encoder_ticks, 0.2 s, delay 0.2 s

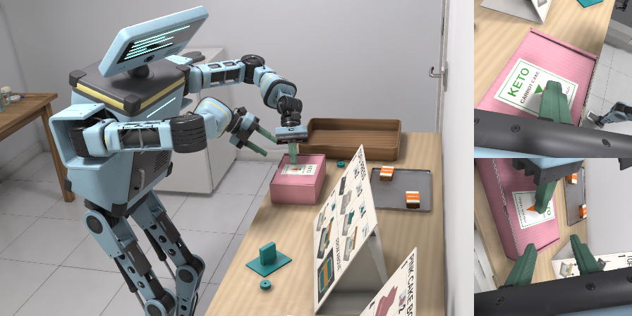R joints 116 -2 -100 109 -140 86 11, 458 127 184, 75 23 -62, 59 18 79, 50. L joints 101 61 -96 106 -71 36 -38, 517 191 106, 28 -68 -67, -93 -37 -1, 0. Torso joints 457. Base. Camera 1176 -1420 974, -43 79 -43, 90 43 -11
3364,2030,911,3290,454,3021,2170,50,3197,2745,961,3258,1244,2454,1611,0,457,0,0,2048

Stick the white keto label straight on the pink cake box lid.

3382,2072,933,3327,489,3004,2133,50,3183,2744,933,3259,1243,2421,1594,0,458,0,0,2048
